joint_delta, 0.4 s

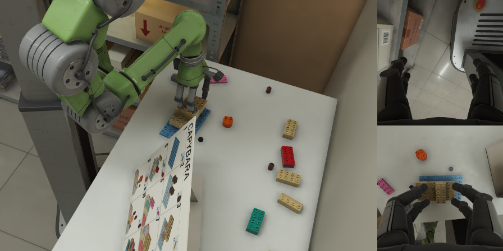R joints -41 -48 52 100 129 126 -61, 279 -62 920, 11 -6 -99, -56 -83 -2, 48, tips 18 -32 146, 18 32 146, -18 31 147, -18 -31 147. L joints -20 -18 -7 31 153 16 -52, -25 261 525, -8 13 -99, -1 -99 -13, 126, tips 18 74 147, 18 -74 147, -18 -74 147, -18 74 147. Torso joints 822. Base. Camera 120 -839 1815, 12 60 -79, 99 -11 6

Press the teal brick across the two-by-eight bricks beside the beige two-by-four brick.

R457512500491491512524500t500500500i500500500m500500500r500500500 L500500499500498499502500 B509490484
